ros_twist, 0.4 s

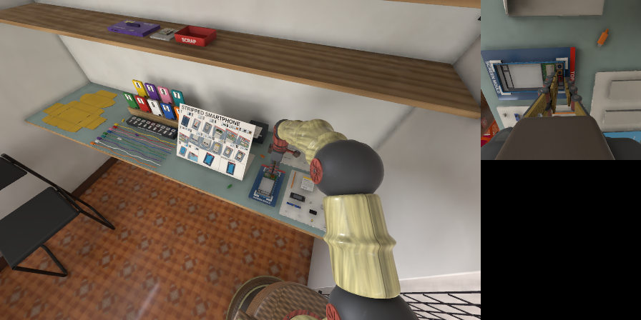R 584 357 850, 0 0 -100, 99 16 0, 15. Camera 42 235 1613, 52 31 -79, 52 -86 0

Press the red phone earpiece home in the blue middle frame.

twist: {linear: {x: 0.000, y: 0.000, z: 0.000}, angular: {x: 0.00, y: 0.00, z: 0.00}}
gripper: {position: 0.000}
